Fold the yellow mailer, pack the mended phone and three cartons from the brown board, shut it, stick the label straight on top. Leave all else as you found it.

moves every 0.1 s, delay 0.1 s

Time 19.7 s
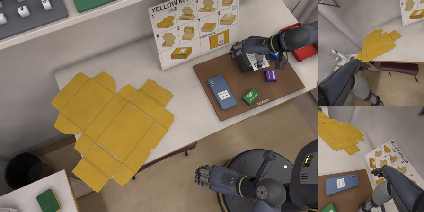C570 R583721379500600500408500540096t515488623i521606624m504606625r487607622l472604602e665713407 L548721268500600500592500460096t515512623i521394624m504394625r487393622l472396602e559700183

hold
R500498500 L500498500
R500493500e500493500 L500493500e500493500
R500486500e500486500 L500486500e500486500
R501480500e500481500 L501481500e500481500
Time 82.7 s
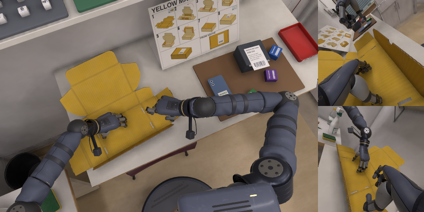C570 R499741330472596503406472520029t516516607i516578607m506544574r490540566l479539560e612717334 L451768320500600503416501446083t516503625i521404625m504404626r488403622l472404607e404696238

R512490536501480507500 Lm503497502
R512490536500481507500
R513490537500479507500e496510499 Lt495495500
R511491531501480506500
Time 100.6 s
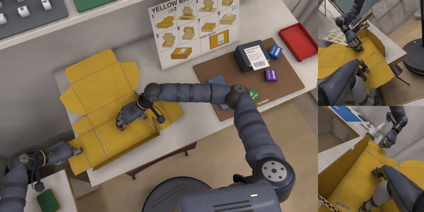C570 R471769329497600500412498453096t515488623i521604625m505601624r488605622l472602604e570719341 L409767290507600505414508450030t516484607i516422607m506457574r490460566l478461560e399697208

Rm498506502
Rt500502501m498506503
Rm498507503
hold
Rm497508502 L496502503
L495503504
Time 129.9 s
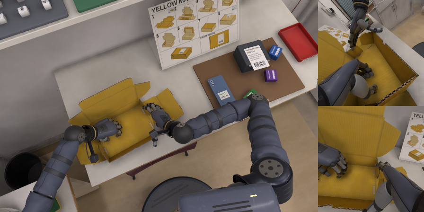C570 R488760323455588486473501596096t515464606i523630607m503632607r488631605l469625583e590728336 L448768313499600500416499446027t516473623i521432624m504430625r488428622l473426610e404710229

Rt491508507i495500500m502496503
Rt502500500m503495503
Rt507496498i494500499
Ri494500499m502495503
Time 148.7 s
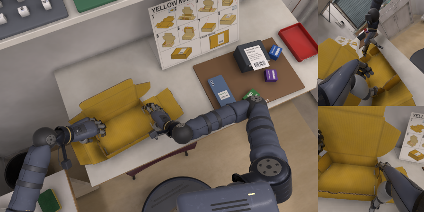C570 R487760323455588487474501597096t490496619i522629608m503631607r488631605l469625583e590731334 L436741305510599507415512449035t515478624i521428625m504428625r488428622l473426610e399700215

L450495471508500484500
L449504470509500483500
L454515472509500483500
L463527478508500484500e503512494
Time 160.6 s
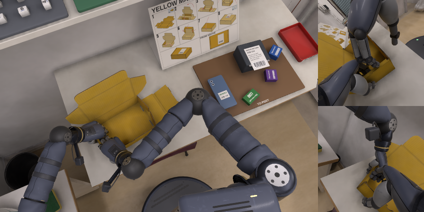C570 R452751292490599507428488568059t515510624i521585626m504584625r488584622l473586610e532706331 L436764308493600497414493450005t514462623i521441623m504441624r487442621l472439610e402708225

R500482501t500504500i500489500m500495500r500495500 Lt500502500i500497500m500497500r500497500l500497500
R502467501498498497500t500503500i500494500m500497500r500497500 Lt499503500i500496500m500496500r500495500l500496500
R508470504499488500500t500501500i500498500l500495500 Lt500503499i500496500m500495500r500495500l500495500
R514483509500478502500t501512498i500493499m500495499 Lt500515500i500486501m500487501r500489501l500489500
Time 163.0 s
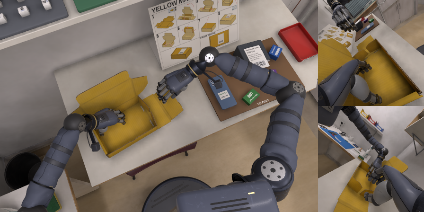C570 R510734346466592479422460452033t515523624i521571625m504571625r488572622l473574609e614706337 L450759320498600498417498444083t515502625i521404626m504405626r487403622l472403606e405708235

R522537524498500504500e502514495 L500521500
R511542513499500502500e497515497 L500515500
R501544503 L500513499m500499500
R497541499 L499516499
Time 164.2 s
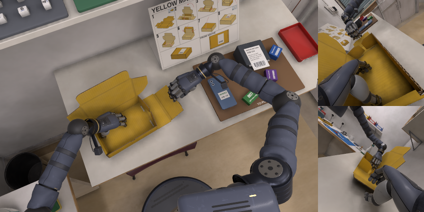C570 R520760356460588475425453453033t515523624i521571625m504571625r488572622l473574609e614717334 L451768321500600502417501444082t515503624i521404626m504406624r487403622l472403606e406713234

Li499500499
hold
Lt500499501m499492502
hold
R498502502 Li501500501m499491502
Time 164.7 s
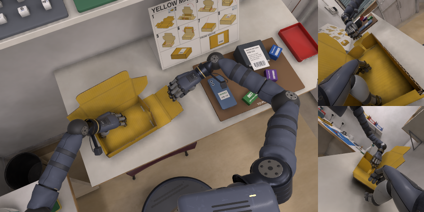C570 R519760357460588475425453453033t515523624i521571625m504571625r488572622l473574609e613717334 L451768321500600502417501444082t515503624i520404625m504406624r487403622l472403606e406713234

R496508502
R493514501499500500500 Lm499490502
R486511496498500502500 L499516499
R478506490497500505500
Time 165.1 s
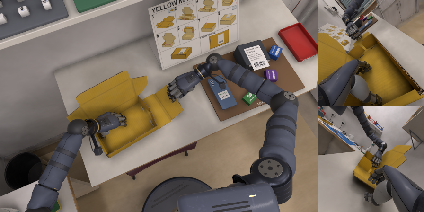C570 R518763357460588475425453453033t515523624i521571625m504571625r488572622l473574609e611718334 L450768321499600502417501444082t515502625i521404626m504406625r487403622l472403606e406713234

R473503486496500506500e490509500 Lm498489502
R471502485496500505500e488508501
R471501486498500503500e489507501 Lm498488502
R473501486t501500500e489506502
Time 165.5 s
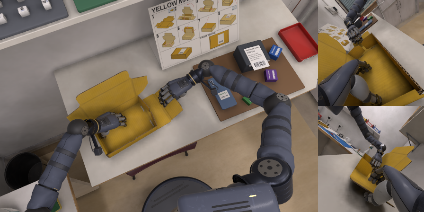C570 R507764350454584471429445456033t514522625i521571625m504571625r488572622l473574609e607723334 L450768321500600502417501444082t515502625i521404626m504406625r487403622l472403606e406713234

R476499488t501500500e491503502
R479495490500500499500e491499504 Lt500501500m498487502
R480487490504500492500t501504499 Lm498486501
R480480491510500484500t500505499
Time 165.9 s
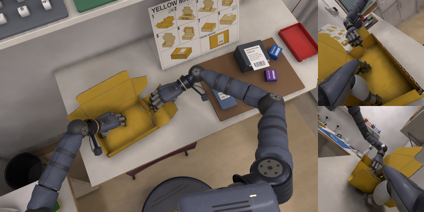C570 R498763344454584471429445456037t515519625i521571625m504571625r488572622l473574609e602724335 L451768321500600502417501444082t515502625i521404626m504406625r487403622l472403606e406713234

R477481489512500480500t500505499r500497500l500498500
R474485487512500479500t500508499i500498500m500499500r500494500l500495500 Lm497485501
R475491488512500480500t501513498i500495499m500498500 Lt500500499m497484500
R477496490510500483500t501518497i500493499m500497500e465472512
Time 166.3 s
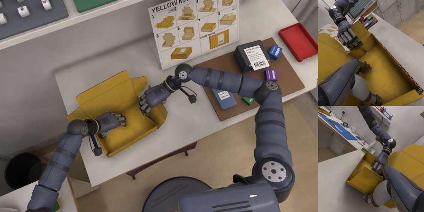C570 R489756339478597486418474449037t515518624i521571625m504571625r488569622l473572609e594711342 L451768321500600502417501444082t515502625i521404626m504406626r487403622l472403606e406713234

R485499494506500490500t501515497i500496499 Lt500501499m497484500
R494498500t500510498i500499500m500498500r500499500l500498500 Lm497484500
R506490506497500503500t499497500i500507501m500503500r500506500l500505500
R515479512494500508500
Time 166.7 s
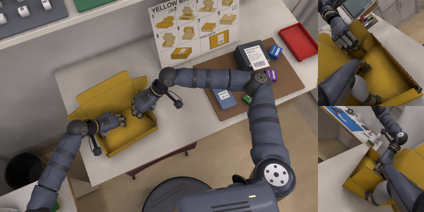C570 R484754336494600497415493447027t515524624i521565624m504568625r488566622l473569609e584703346 L450768320500600502417501444082t515502624i521404626m504405625r487403622l472403606e406713234

R525471518493500512500 Lm497484500
R533467524492500514500t500498501 Lt500502501
R543473530490500515500e544504487 Lm498485500
R549485533488500516500t500501500e542508484
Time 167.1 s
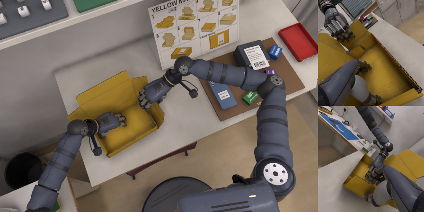C570 R494741342478597487418474449035t515521624i521571625m504571625r488572622l473574609e598704343 L450768320500600502417501444083t515502624i521404626m503403625r487403622l472403606e406713234

R549506534489500516500e535515482 Lm499487500
R545525531490500515500e525519483 Lt500498500i500501500m500496500
R533540524492500511500 Lt500492501i500504501m501501501
R519545516495500507500 Lt500485501i500507501m501504500
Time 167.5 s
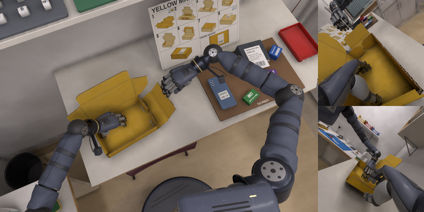C570 R514741354456585473428448455034t515522624i521571625m504571625r488572622l473574609e614710336 L450768321500600502417501444083t515502625i521404626m503402625r487403622l472403606e406713234

R507531507497500503500 Lm500504501
R501512503 Lt500486501
Lt500488501
Lt500490501i499504501m500503501
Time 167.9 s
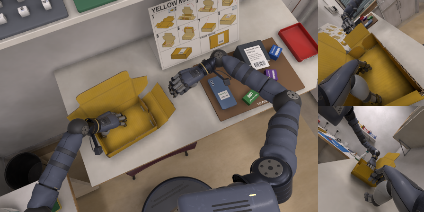C570 R519753358450581469431441458034t515522624i521571625m504571625r488572622l473574609e614716334 L451768321500600501417500444081t515501625i521406626m504403625r487403622l472403606e406713235

Lt500492500i500504500
Lt500493500i500503500m500502500
Lt500494501i500502500
R499502502 Lt500495501m500502501
Lt500497501i500501500
Lt500498500
Lt500499500i500499500m500501501
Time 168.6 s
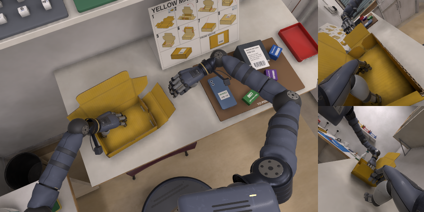C570 R519753358450581469431441458034t515522624i521571625m504571625r488572622l473574609e614716334 L451768321499600501417500444081t515501625i521406625m504404624r487403622l472403606e406713235

hold
R496502498 Lt500499500
R493503492499500501500
R487503488 Lt501500500
R479501487
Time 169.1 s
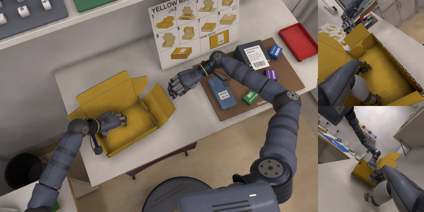C570 R518753356450580469432441458034t515522624i521571625m504571625r488572622l473574609e614716333 L451768321500600501417500444081t515501625i521406626m504404625r487403622l472403606e406713235

R471496485499500501500e491501504
R464487481
R460485480499500501500
R460491481 Lm500500501
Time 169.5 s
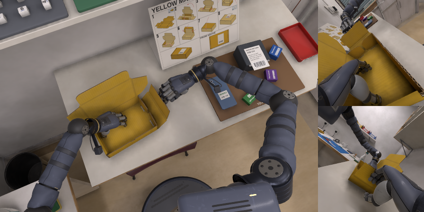C570 R507751348449580468432439458034t515522624i521571625m504571625r488572622l473574609e610717335 L451768321500600501417500444081t515501624i521406626m504404625r487403622l472403606e406713235

R462498484m500501501e479504507
R466504489e479504506
R473508494501500499500e481504505
R481508499502500497500
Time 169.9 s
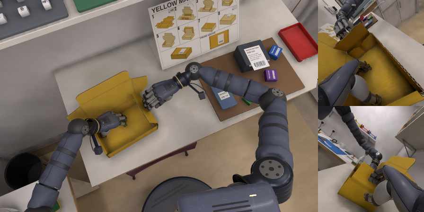C570 R491748340448579467433439458034t515522624i521571625m504572626r488572622l473574609e601719338 L451768321500600501417500444081t515501624i521406626m504404625r487403622l472403606e406713235

R485510501506500489500
R485513501512500479500
R486515500516500474500m499501500
R490515500515501475500e474464514
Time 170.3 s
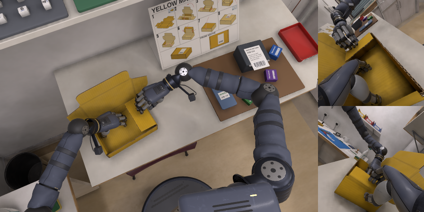C570 R485752339462589476424455453034t515522624i521571625m504571625r488572622l473574609e593714342 L451768321500600501417500444081t515501624i521406626m504404625r487403622l472403606e406713235

R494515500513501479500m499500500e475469510
R497516501511500482500e477478506
R498516501508500485500e478485504
R498515502506500489500
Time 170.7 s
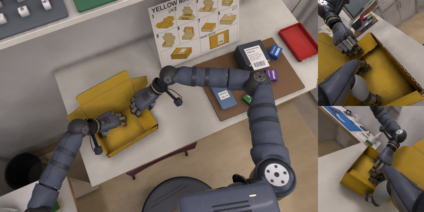C570 R483759339493600496415492447035t515522624i521572625m503572625r488572622l473574609e582701346 L451768321500600501417500444081t515501625i521406626m504404625r487403622l472403606e406713235

R498513502505500493500
R499509502503500496500m501499501
R499506502501500498500i500499501
hold
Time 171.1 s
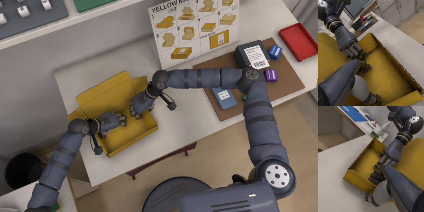C570 R483764339505600504415506448035t515522624i521572625m503572625r488572622l473574609e576699347 L451768321500600501417500444081t515501625i521406626m504404625r487403622l472403606e406713235

Rm500498500
hold
Rm500498499
Rt500505500i500497499r500495500l500495500
hold
R500502502t500505500m500499500r500495500l500495500
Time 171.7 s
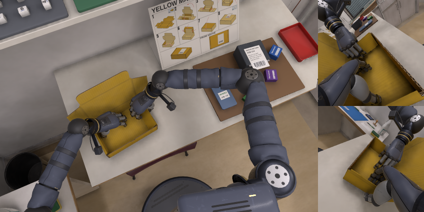C570 R483764339506600504415507448034t515523624i521572626m504572626r488571622l473573609e576699347 L451768321500600501417500444081t515501625i521406626m504404625r487403622l472403606e406713235

Rt500504500i500499500r500501500l500495500
R501501503t501500500r500499500l500498500 L498507498
R501501503t501508498i500494499m500497499r500498499 L498492498
R501501503t502516495i500489497m500494498 L499476498t500501500
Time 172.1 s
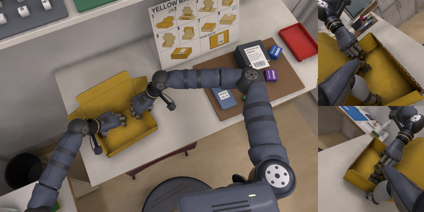C570 R483764339506600504415507448030t515527624i521572626m504572626r488570622l472566609e576699347 L451768321499600501417500444082t515501625i521405625m503403624r487403622l472403606e406713235

R502500501 L500462500t499501500i500499500
Rt501517495i499491498m500495499r500498500 L500460500
R501499500t501516495i499491498 L500461499e497481503
Rt501517495i499490498m500495499r500497499l500499500 L500471500e497483501
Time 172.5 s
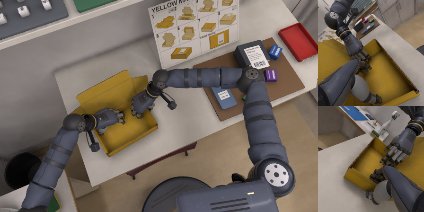C570 R484764340506600503415507448024t515530623i521569625m504569625r488568621l472567609e577699347 L450755320498600499417498444083t515502625i521404626m504404625r487403622l472403606e405707235

Rt502517495i500488497m500494498r500496499 L500487500e499493501
Rt502518494m500493498
Ri500487497l500499500
hold
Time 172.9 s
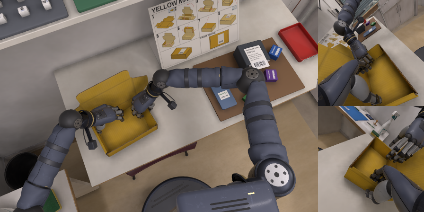C570 R484764340506600503415507448021t515532623i521568625m504569625r487567621l472566609e577699347 L450747320498600499417498444083t515502625i521404626m504404625r487403622l472403606e404703235

hold
hold
R501499498
hold
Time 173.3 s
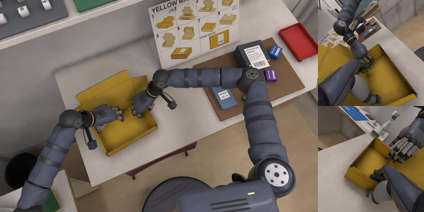C570 R484764340506600503415507448020t515532623i521567625m504568625r487567621l472565609e577699347 L450747320498600499417498444083t515502625i521404626m504404625r487403622l472403606e404703235

hold
L500500500
hold
hold
L513498499501490500500t500493500i500507500m500507500r500508500l500506503
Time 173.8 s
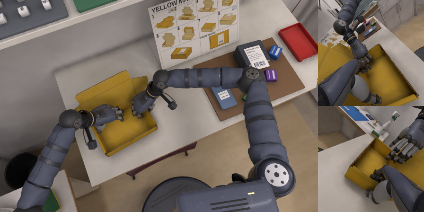C570 R484764340506600503415507448020t516533623i521567625m504568625r487566621l472565609e577699347 L450747320498600499417498444083t515502625i521404626m504404625r487403622l472403606e404703235

L525496498501479500500t500497500i500501500m501500500r500506500
L530495498501475499500t500490501i500505501m500502500r500505500
L531495498502475499500t500499500i500502500m500503500r500503500l500506501
Rt500516495r500497499 L531495498502475499500t500498500i500507500r500505500
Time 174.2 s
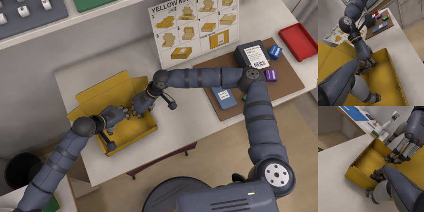C570 R484764340506600503415507448019t516533623i521567625m504568625r487566621l472565609e577699347 L460745320499600500437499422073t515495625i521408626m504407626r487409622l472409608e404702235

L531496498502474499500t500500499i500506499m500505500r500505500
L531496498502474499500t500498500i500503500m500505500
L531495498501474499500t500497500i500502500m500505500
Rt500518494i499487496m501494498l500499500 L531495499501474499500t500494500i500504500m500502500e516502532
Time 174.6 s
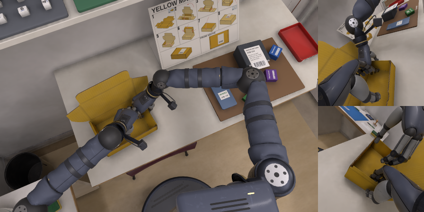C570 R484764340506600503415507448019t515533623i521567625m504567625r487566621l472565609e577699347 L474743319499600502471502404065t515494625i521414626m504413626r487415622l472413609e406702240

L531495499502475499500t501481498i500511499m500504499
L531495498502475500500t500498500i500501500m500501500
R500499499 L529498498501475500500t500504500i500496500m501500500
L523509499501480499500i500494500m500499500
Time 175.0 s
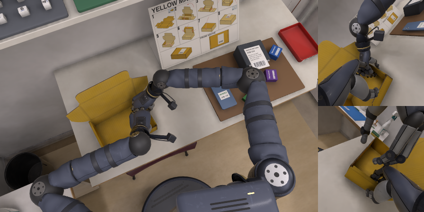C570 R484764340506600503415507448018t515533623i521567625m504567625r487566621l472565609e577699347 L487741319499600505509505401051t515484624i521420625m504417625r487415622l472413609e415704256

L516518499500487500500m500499500
L507514499500494500500
hold
hold
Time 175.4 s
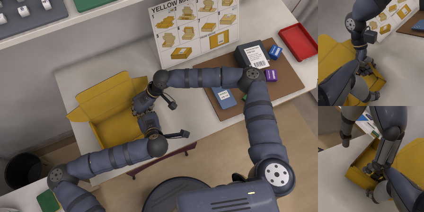C570 R484764340506600503415507448018t515533623i521567625m504567625r487566621l472565609e577698347 L493746319499600505526506404060t515490625i521416625m504416625r487415622l472413609e424709265

L500500500500500500500
L501501500
L500506499
L498511499
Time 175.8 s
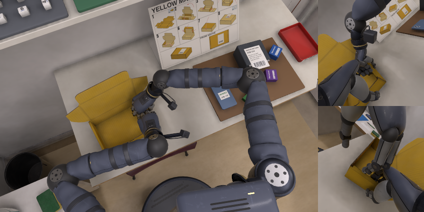C570 R484764340506600503415507448018t515534623i521567625m504567625r487566621l472565609e577698347 L493747319499600505526506404060t515491625i521416625m504416625r487415622l472413609e424709265

L498512499
R500500500 L499511499e499502498
L499512499
L499515498
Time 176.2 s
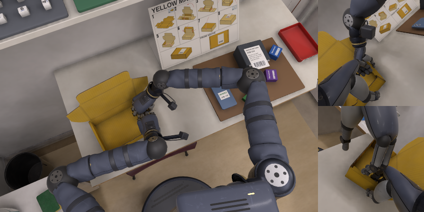C570 R484765340506600504415507448016t514534623i521565625m504566625r487565621l472565609e577699347 L493750319499600507526508404060t515491625i521415625m504416625r487415622l472413609e424710264

R500499500t502516495i500488497m500495499l500499500 L498518498i500500501
R499500500m500495499r500499500l500498500 L498520498
R498501500t503516494i500490497 L498522498i501501502
Rt504518494i500492498m500497500l500498500 L497524499
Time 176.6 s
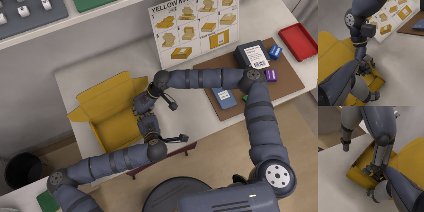C570 R485765340506600504415507448008t513536623i521558623m504561623r487564620l472563609e578699346 L493751319499599511526511404060t515491625i520415624m504416625r487415622l472413609e423711263

R497501500i500496499m500498500l500498500
Rt504518494 Li502501502
Rt504519493i500494498m500498499l500498500
L498521499i503500502
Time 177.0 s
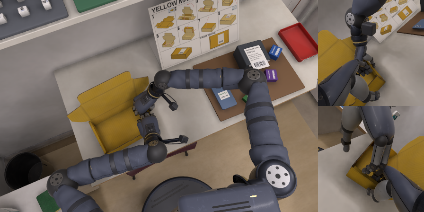C570 R485765340506600504415507448006t513537623i521557624m504559623r487563621l472561609e578699346 L492751319499599513526513404060t515491625i520416625m504416625r487415622l472413609e423712262

L498521499
Rm500499500
Rt505519493 Li502501501
Ri499495498
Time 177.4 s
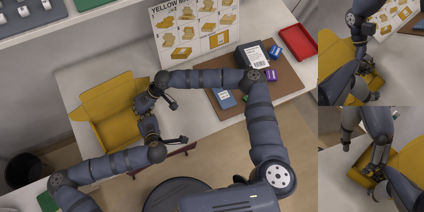C570 R485765340506600504415507448005t513537623i521557624m504558623r487563621l472560609e578699346 L493751318499599513526513404060t515491625i521415626m504416625r487415622l472413609e423712262

Rt504517494i499496499 L497520500t500498500i501501500m500503500r500503500l500503500
Rt502507498i500498500 L497512500t500489500i500509500m500511500r500511500l500512500
Rt500499500i501500500m500501500 L498501500t500488500i500511500m500512500r500512500l500513500
Rt500498500i501502500m500502500r500502500l500502500 L499485500t500489500i500512500m500511500r500511500l500505500
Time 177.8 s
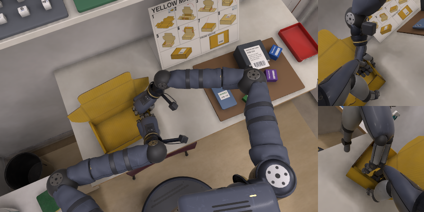C570 R485765340506600504415507448006t514536623i521557624m504558623r487563621l472560609e578699346 L492751318498599511527511404051t515485625i521416626m504422625r487421622l472421609e423712262

Rt499497500i500503500m500503500r500504500l500504500 L499469499t500497500i500511500m500505500r500505500l500504500e500477508
R500497499t500496500i500504500m500505500r500505500l500505500 L483465496497504500500t500497500i500506500r500503500e484475491
R499492498t500488500i500512501m500512501r500511501l500513500 L463473491496508500500t500496499i500504499m500502499r500501500e466480467
R497483497t501480501i500521501m500519502r500517501l499517501 L450480489496510499500t500499500i500502500m500501500
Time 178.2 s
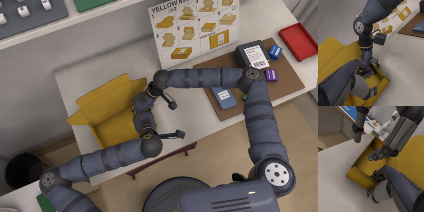C570 R484764340506600503415507448014t513532624i522561624m504562623r487568621l472564609e577699347 L487740317499600505522505403034t515478625i521428626m504430625r487429622l472427609e420705262

R496474497t501474501i500527501m500524502r500523501l499522500 L447483488497512499500t500499500i500501500
R496467498t501472500i499527500m500526501r500522501l500521497 L448487486498514500500
R498462498t501480500i499519500m500522500r500518500l501517495e499479501 L450491483499515500500
R514465500t501486499r500511499l502511495 L451495480499516500500
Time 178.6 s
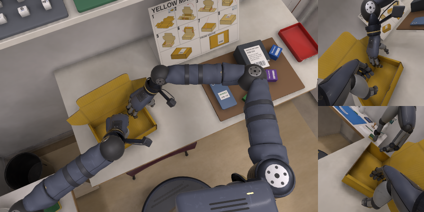C570 R483752339506600503415507448075t514502625i521593626m504592626r487595622l471591608e577694347 L464733311500600501503501400031t515476624i521430626m504430625r487430622l472428609e405699239

R534472504500501500500i500505500r500505499 L450497478500518500500
R546478507499502500500t500497500l501502499 L450499478500518500500
R550480510499502501500l500501500 L450498479500518501500
R551486512499502501500e548494489 L451498479500519501500e500496474
